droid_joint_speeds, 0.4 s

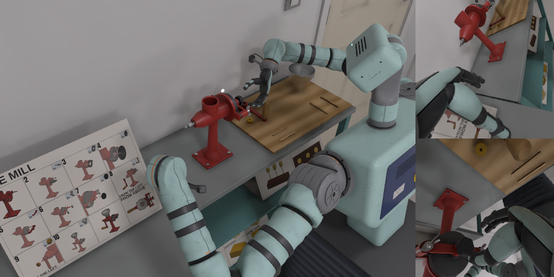R joints 82 45 -54 84 -73 88 -53, 514 19 1008, -6 100 -3, -54 -6 -84, 46, tips 12 10 104, 20 69 105, 6 69 105. L joints -11 67 54 119 140 -113 13, 336 445 984, 0 0 -100, -77 64 0, 81, tips 13 10 103, 18 -89 104, 3 -89 105. Torso joints 179. Base. Camera -236 818 1779, 58 -47 -67, -63 -77 0

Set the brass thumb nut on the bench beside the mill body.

[0.16, 0.05, -0.14, 0.02, -0.27, 0.08, -0.49, 0.43, 0.000, 0.000, 0.000, 0.000, 0.000, 0.000, 0.000, 0.000, 0.000, 0.00, 0.00, 0.00, 0.00, 0.00, 0.00, 0.00, 0.00, 0.000, 0.000, 0.000, 0.000, 0.000, 0.000, 0.000, 0.000, 0.000, 0.000, 0.000, 0.000, 0.000]
